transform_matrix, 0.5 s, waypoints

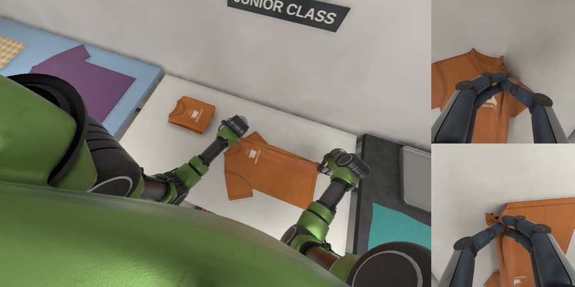R 517 -359 85, 0 0 -100, -100 -1 0, 0, tips 0 -6 142, 12 7 144, -12 7 144. L 514 77 85, 0 0 -100, 100 1 0, 0, tips 0 4 141, 12 -5 144, -12 -6 144. Base. Camera 89 22 930, 38 16 -91, 38 -93 0
right matrix: 0.009 -1.000 0.001 0.517 -1.000 -0.009 0.003 -0.359 -0.003 -0.001 -1.000 0.085; gripper: 0.000; thumb: 0.000 -0.006 0.142; index: 0.012 0.007 0.144; middle: -0.012 0.007 0.144
left matrix: -0.007 1.000 -0.001 0.514 1.000 0.007 -0.001 0.077 -0.001 -0.001 -1.000 0.085; gripper: 0.000; thumb: 0.000 0.004 0.141; index: 0.012 -0.005 0.144; middle: -0.012 -0.006 0.144
base: 0.000 0.000 0.000

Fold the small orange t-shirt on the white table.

right matrix: 0.008 -1.000 -0.003 0.476 -1.000 -0.008 0.004 -0.360 -0.004 0.003 -1.000 0.125; thumb: 0.000 0.015 0.130; index: 0.012 -0.010 0.135; middle: -0.012 -0.011 0.135
left matrix: -0.007 1.000 -0.005 0.472 1.000 0.007 0.000 0.078 0.000 -0.005 -1.000 0.125; thumb: 0.000 -0.015 0.129; index: 0.012 0.012 0.136; middle: -0.012 0.012 0.135
